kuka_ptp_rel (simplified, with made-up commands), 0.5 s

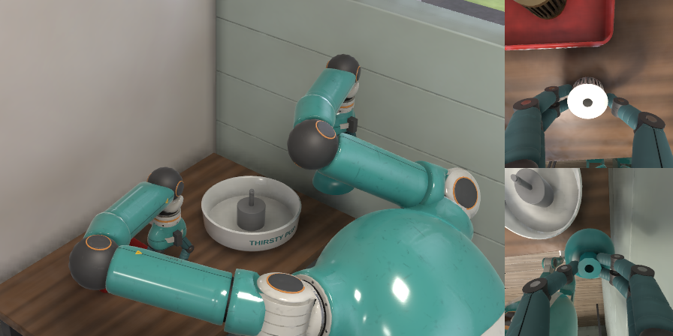R joints 169 -19 119 124 59 88 -158, 390 -249 187, 0 -1 -100, 6 -100 1, 23, tips 0 -21 146, 12 19 146, -12 19 146. L joints 115 66 -81 109 -83 84 -23, 494 158 26, 0 0 -100, 0 -100 0, 46, tips 0 31 145, 12 -31 146, -12 -32 146. Torso joints 366. Camera -625 1011 1228, 60 -58 -55, -69 -72 2

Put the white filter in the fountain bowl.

R: GRIP(8.1)
L: PTP_REL {A1 3.36, A2 0.90, A3 2.43, A4 -0.76, A5 3.79, A6 4.16, A7 -0.62}
L: GRIP(30.8)
